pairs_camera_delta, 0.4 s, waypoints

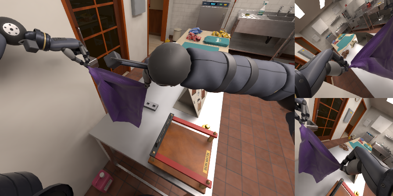R -2 -53 425, -15 49 86, 6 -86 50, 0, tips 14 38 125, 17 50 125, 6 44 70, -10 41 62, -22 40 56. L -270 -153 523, 23 52 82, -71 67 -23, 0, tips 15 -41 125, 25 -50 126, 6 -50 126, -10 -43 56, -22 -42 51. Base. Head 14 45. Camera 695, 0 -71 -71

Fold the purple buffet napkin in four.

R: position x=+4 y=+1 z=-2 grip=+1 thumb thumb_x=+1 thumb_y=+8 thumb_z=-3 index index_x=+1 index_y=-5 index_z=-2 middle middle_x=+0 middle_y=+0 middle_z=+0 ring ring_x=+0 ring_y=+0 ring_z=+0 little little_x=+1 little_y=+0 little_z=-1 | L: position x=+0 y=+0 z=+0 thumb thumb_x=+2 thumb_y=-13 thumb_z=-4 index index_x=-2 index_y=+6 index_z=-2 middle middle_x=+0 middle_y=+6 middle_z=-3 ring ring_x=+0 ring_y=+0 ring_z=+0 little little_x=+0 little_y=+0 little_z=+0 | base forward=+0 left=+0 turn_left=+0.0
